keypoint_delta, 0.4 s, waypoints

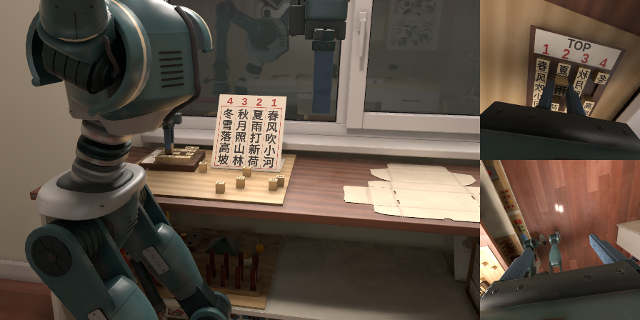R 108 86 591, 0 100 0, -17 0 -99, 110. L -246 396 1518, 0 100 0, 14 0 99, 23. Base. Camera 478, 0 28 96, 100 0 0

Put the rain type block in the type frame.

R500500500 L500516500497501477503501522 B500500500
